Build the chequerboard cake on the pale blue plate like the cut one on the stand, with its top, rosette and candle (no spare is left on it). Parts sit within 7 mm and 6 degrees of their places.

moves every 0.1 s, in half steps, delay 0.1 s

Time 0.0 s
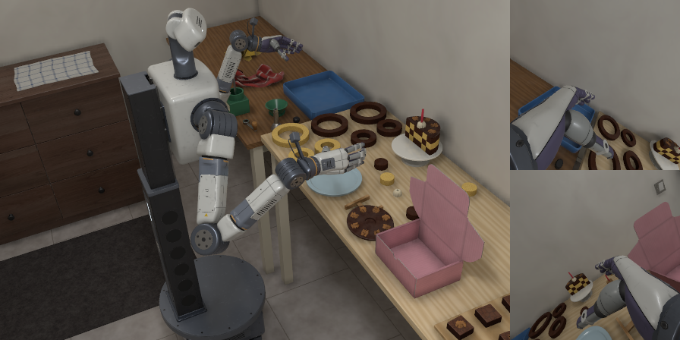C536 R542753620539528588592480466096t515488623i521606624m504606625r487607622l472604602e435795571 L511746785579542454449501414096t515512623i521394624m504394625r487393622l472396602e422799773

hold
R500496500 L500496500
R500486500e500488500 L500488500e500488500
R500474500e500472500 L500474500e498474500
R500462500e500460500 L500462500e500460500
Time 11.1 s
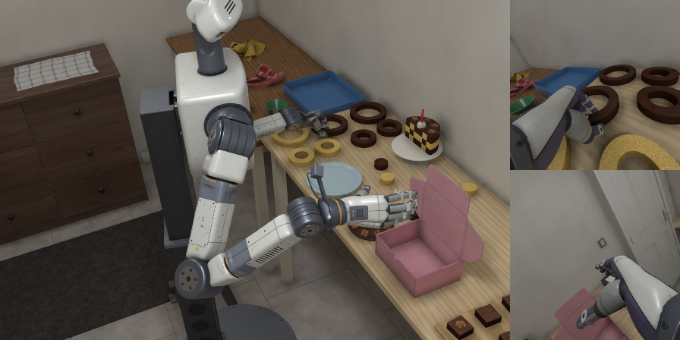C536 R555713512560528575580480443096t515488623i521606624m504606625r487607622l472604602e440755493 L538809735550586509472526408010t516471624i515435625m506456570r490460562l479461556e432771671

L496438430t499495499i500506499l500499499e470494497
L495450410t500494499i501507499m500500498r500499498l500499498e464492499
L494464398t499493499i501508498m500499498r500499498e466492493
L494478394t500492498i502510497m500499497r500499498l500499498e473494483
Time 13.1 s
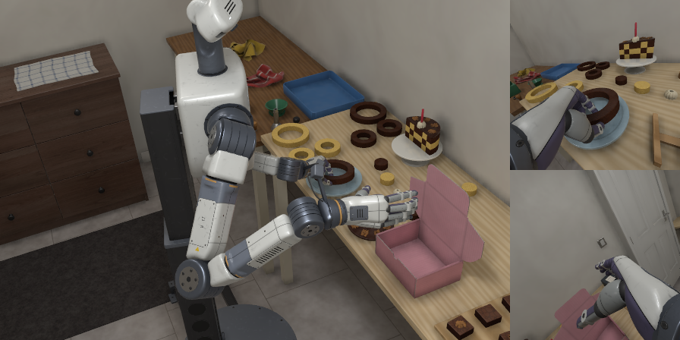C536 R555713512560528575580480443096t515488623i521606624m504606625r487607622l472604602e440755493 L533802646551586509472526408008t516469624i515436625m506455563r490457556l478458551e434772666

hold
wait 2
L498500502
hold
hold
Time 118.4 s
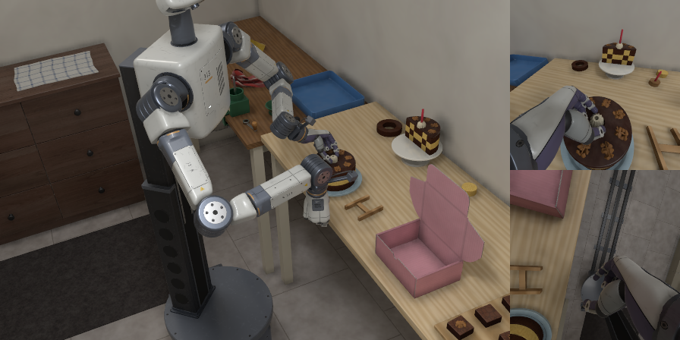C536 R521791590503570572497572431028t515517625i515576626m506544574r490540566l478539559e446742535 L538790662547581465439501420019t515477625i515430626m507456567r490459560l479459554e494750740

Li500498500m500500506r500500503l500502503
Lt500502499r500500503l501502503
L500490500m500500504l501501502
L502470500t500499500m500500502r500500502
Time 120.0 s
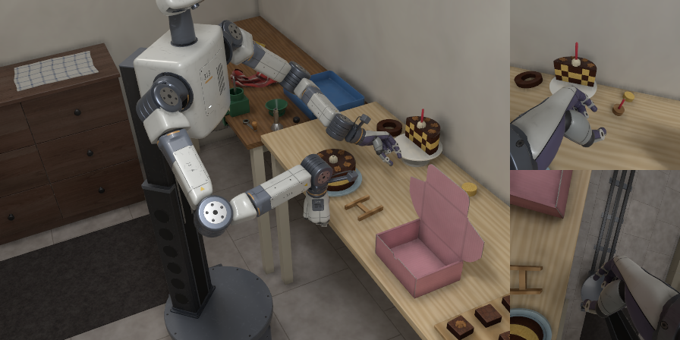C536 R521791590503570572497572430028t515517625i515576626m506544574r490540566l478539559e446742535 L593788647553568449430501429022t515479624i515427626m507457574r491459566l479461559e511745725

L603532474494506490500e526500435
L599536475494506492500e525498425
L583536477496504494500e521498425
L563530484498502496500e518496433
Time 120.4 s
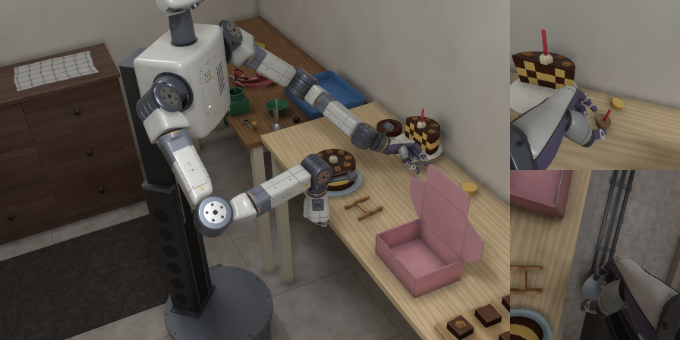C536 R521791590503570572497572430028t515517625i515576626m506544574r490540566l478539559e446742535 L612794642554563444427502431022t515479624i515427626m507457574r491459566l479461559e515745714

L538522491
L516510495
hold
hold
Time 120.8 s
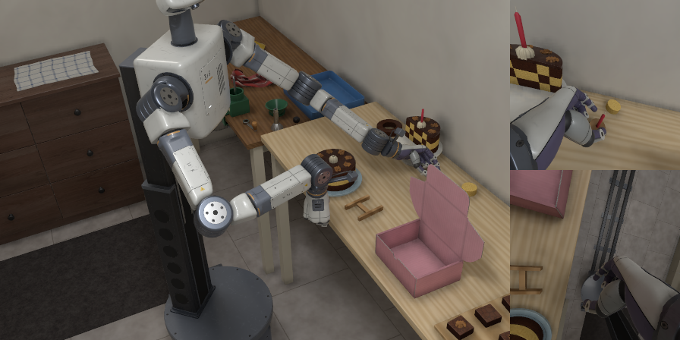C536 R521791589503570572497572430028t515517625i515576626m506544574r490540566l478539559e446742535 L619798640555562444427502432022t515479624i515427626m507457574r490459566l479461559e517744704

hold
L500502500
hold
L500498500500498500500
L498490502500494500500
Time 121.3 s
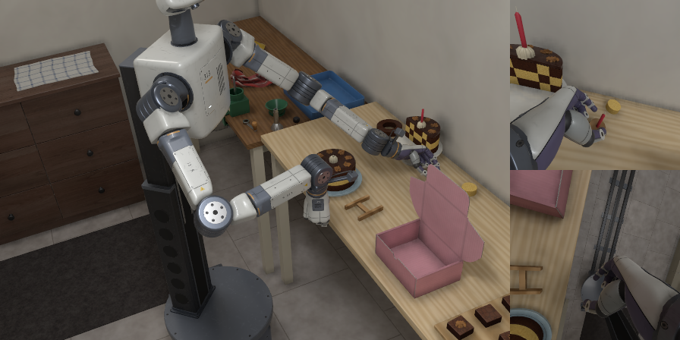C536 R521791589503570572497572431028t515517625i515576626m506544574r490540566l478539559e446742535 L619798640555562444427502432022t515479624i515427626m507457574r491459566l479461559e517744704

L492488502500488500500
L488494506500480500500
L486502504500478500500
L490510502500484498500
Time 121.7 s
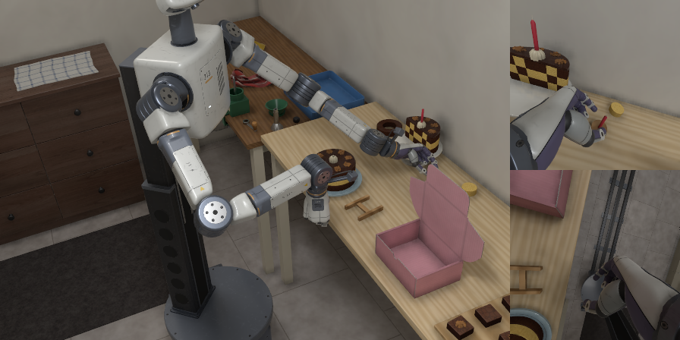C536 R521791590503570572497572430028t515517625i515576626m506544574r490540566l478539559e446742535 L617796642560562450435502424022t515479624i515427626m507457574r491459566l479461559e517745704

L494512500500490500500
L498508502
L500502502500498500500
hold
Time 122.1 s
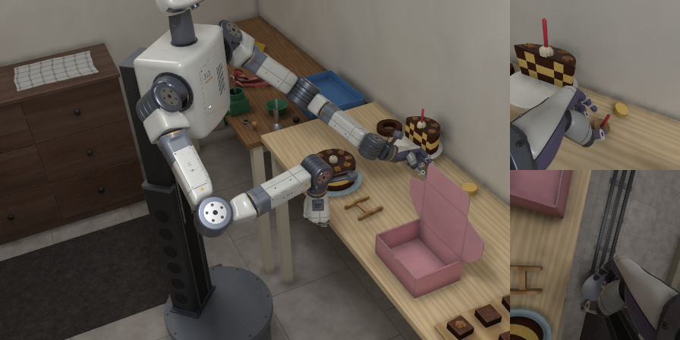C536 R521791589503570572497572431028t515517625i515576626m506544574r490540566l478539559e446742535 L616798642564562454440502420022t515479624i515427626m507457574r491459566l479461559e516746701

hold
L506506496
L514514492
L522520485
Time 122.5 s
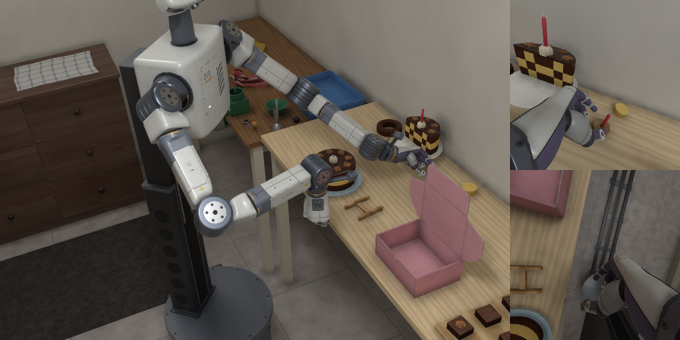C536 R521790590503570572497572430028t515517625i515576626m506544574r490540566l478539559e446742535 L617799642564562454440503420022t515479624i515427626m507457574r490459566l479461559e516746700

L525524483
L523522483
L516516487
L508506494
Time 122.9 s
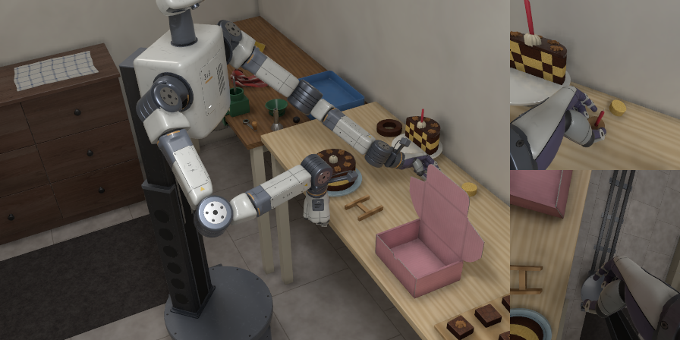C536 R521791589503570572497572430028t515517625i515576626m506544574r490540566l478539559e446742535 L622803638564562454440503420022t515479624i515427626m507457574r491459566l479461559e517744687

L502502498
hold
hold
hold
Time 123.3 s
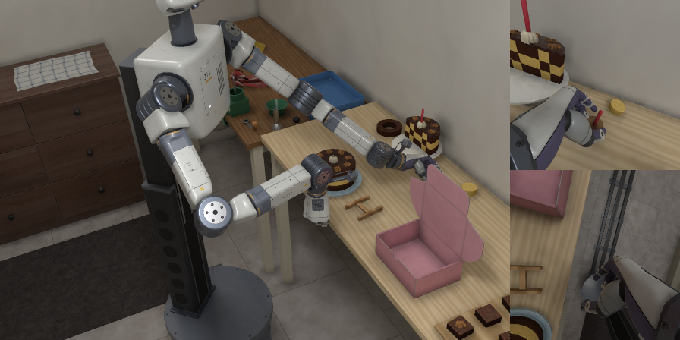C536 R521791590503570572497572430028t515517625i515576626m506544574r490540566l478539559e446742535 L623804638564562454440503420022t515479624i515427626m507457574r490459566l479461559e517744686

Lt500496500i500506500
hold
Lt500496500i500506500
Lt499496500i500507500
Li500506500
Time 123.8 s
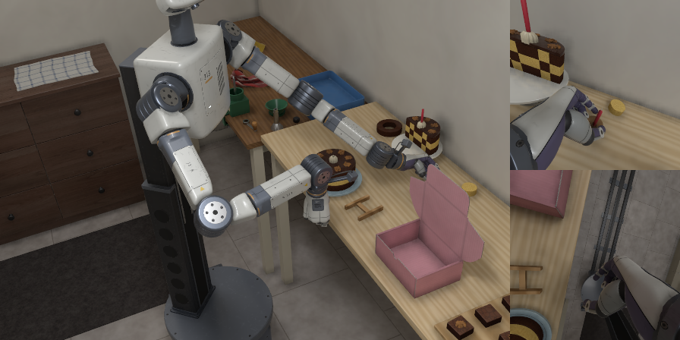C536 R521791590503570572497572431028t515517625i515576626m506544574r490540566l478539559e446742535 L623804638564562454440503420015t515475624i515433626m507457574r491459566l479461559e517744686

Lt500496500i501507500
Lt500496500i501507500
Lt500496500i501507500
Lt500496500i501507499
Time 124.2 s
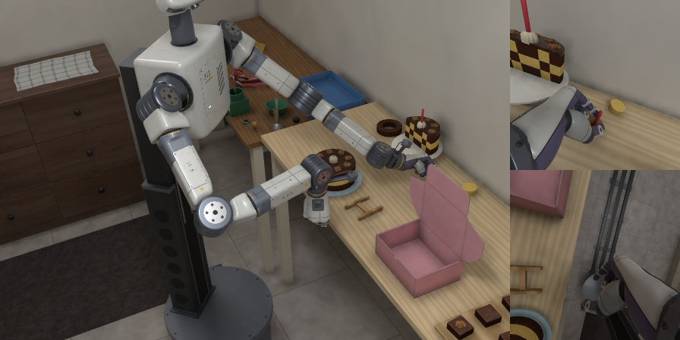C536 R521791589503570572497572431028t515517625i515576626m506544574r490540566l478539559e446742535 L623804638564562454440503420006t515470624i516442626m507457574r491459566l479461559e517744686

Lt500496500i501506499
Lt500496500
Lt500499500i500501500
Lt501495498i501505498m500500499r500500499l500500499
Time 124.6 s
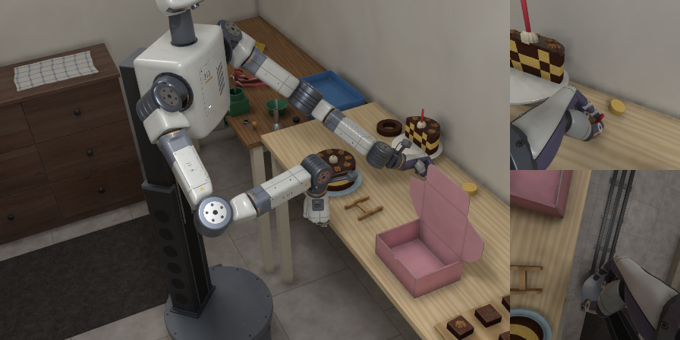C536 R521791590503570572497572431028t515517625i515576626m506544574r490540566l478539559e446742535 L623804638564562454440503420001t515467625i517447626m507457574r491459566l479461559e517744686

Lt501492497i501509496m500500497r500500497l500500497
L500496500i501508497l501500497
L500484500t500492498i501508497m500500497r499500497
L500470500m500500497r499500497l501499498
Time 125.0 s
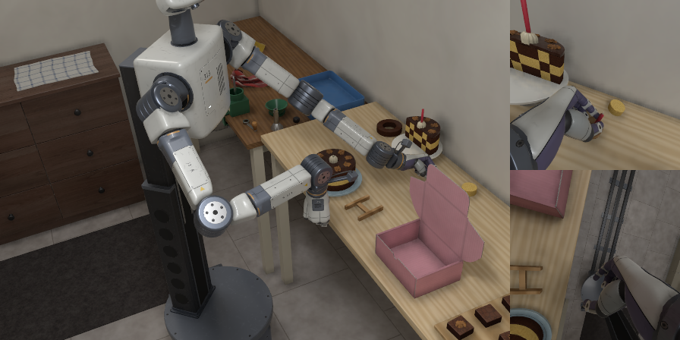C536 R521791589503570572497572431028t515517625i515576626m506544574r490540566l478539559e446742535 L623802638564562454440503420000t515466624i517448625m507457571r490459563l479461557e517744687

L498460502t501492498m500500497l500500498
L486446504500498500500m500500497r500500497l500500498e506498550
L466432509m500500497l500500498e502500572
L443428516500496500500m500500497r500499497l500499498
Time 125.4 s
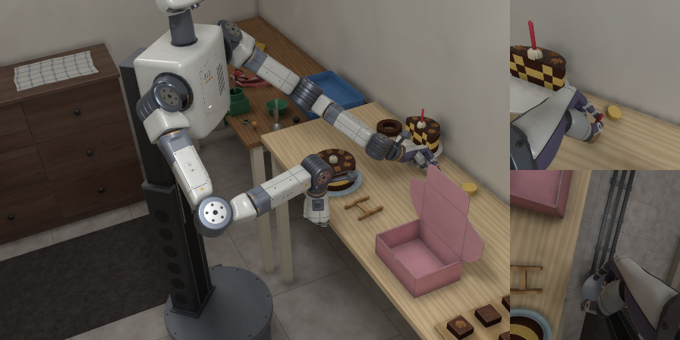C536 R521791589503569572497572431028t515517625i515576626m506544574r490540566l478539559e446742535 L621793638564562455440503420000t515466624i517448625m507457567r490460560l479460554e518744694

L421438523500494500500
L405452525500494500500m500499498r500499498l500499498
L397464528500494500500e471514573
L397472528500494500500e470512565
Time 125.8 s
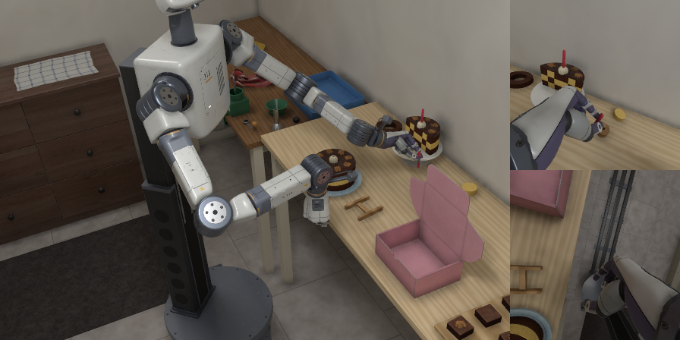C536 R521791590503569572498572431028t515517625i515576626m506544574r490540566l478539559e446742535 L604781643566562457444503418000t515466624i517448625m507456564r490459557l478459552e514746710

L397480528500494500500m500499499r500499499l500499499e468514555
L393486528500494500500e464516549
L393488530500492500500e464514545
L393490528498492500500e463514539
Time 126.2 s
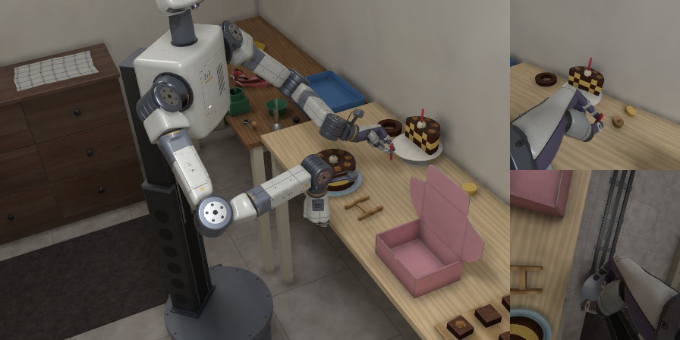C536 R521791590503569572497572431028t515517625i515576626m506544574r490540566l478539559e446742535 L582777649567562460447503415000t515466624i517448625m507455563r490458556l478458551e508749723

L393494528500494500500e449524534
L393496528500494500500e427542525
L391498530500494500500e405554517
L395500528500494498500e392554512
